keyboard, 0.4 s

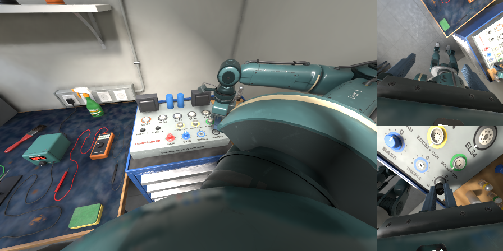R 117 355 368, 0 100 0, 37 0 93, 18. L -344 -33 25, 0 100 0, 65 0 76, 110. Base. Head -49 44. Camera 458, 0 70 71, 100 0 0

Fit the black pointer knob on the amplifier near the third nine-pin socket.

R> f9 s1 x18
